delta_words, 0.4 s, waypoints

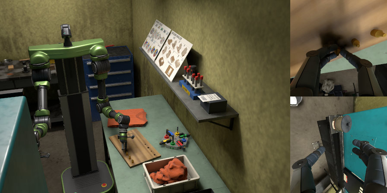R -636 1135 1208, 17 74 -65, 20 -67 -71, 70, tips 0 -44 146, 12 43 147, -12 43 147. L -182 1344 1728, 0 100 0, -6 0 -100, 5, tips 0 12 144, 12 -11 146, -12 -10 146. Base. Camera 1386, -1 46 89, 100 1 0

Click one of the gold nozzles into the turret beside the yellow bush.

R right 0 open 1t500499500i500501500m500501500 L right 22 up 48 away 9 ccw 3 close 5t500484492i500516493m500514494 B500500500
